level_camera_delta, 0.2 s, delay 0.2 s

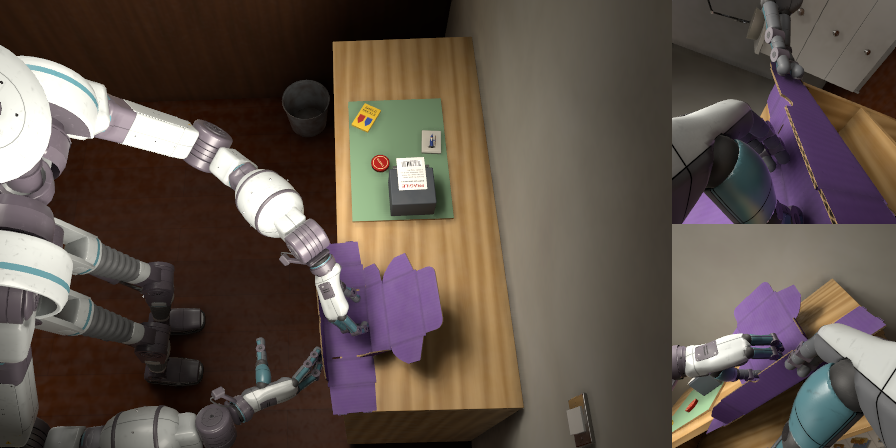R -166 1546 368, 18 30 94, 98 2 -19, 119, tips 22 -14 152, 30 130 153, 6 131 154. L 2 1569 470, 55 84 0, -10 7 99, 55, tips 20 -21 153, 30 -95 154, 6 -96 155. Base. Camera 2393, -3 91 42, 100 3 0

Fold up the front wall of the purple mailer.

R481536486500488472500t499500500i499500500m500499500 L501520501499501502506t509504501i502496501m499500500 B500500500
